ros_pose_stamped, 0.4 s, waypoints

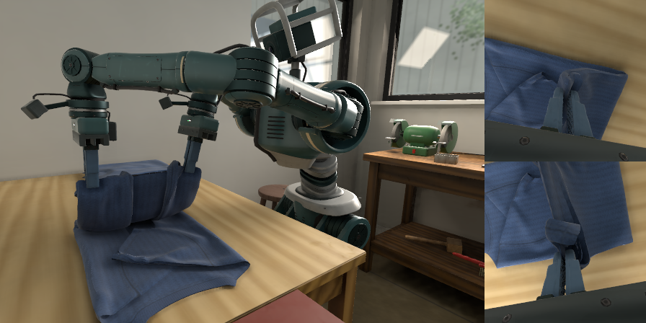R 398 120 963, 25 5 -97, 21 -98 0, 4. L 599 167 961, 3 1 -100, 21 -98 0, 8. Base. Camera 546 763 1101, -40 -90 -19, -91 40 1
right_pose: {position: {x: 0.3981, y: 0.1195, z: 0.9633}, orientation: {x: -0.986, y: -0.104, z: -0.130, w: 0.014}}
right_gripper: {position: 0.0037}
left_pose: {position: {x: 0.5988, y: 0.1668, z: 0.9609}, orientation: {x: -0.994, y: -0.105, z: -0.017, w: 0.003}}
left_gripper: {position: 0.0082}
base: {forward: 0.0000, left: 0.0000, turn_left: 0.000}

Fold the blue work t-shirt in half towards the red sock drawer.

right_pose: {position: {x: 0.3976, y: 0.1190, z: 0.9638}, orientation: {x: -0.986, y: -0.104, z: -0.130, w: 0.014}}
right_gripper: {position: 0.0016}
left_pose: {position: {x: 0.5984, y: 0.1663, z: 0.9615}, orientation: {x: -0.994, y: -0.105, z: -0.017, w: 0.003}}
left_gripper: {position: 0.0076}
base: {forward: -0.0037, left: 0.0165, turn_left: 0.000}
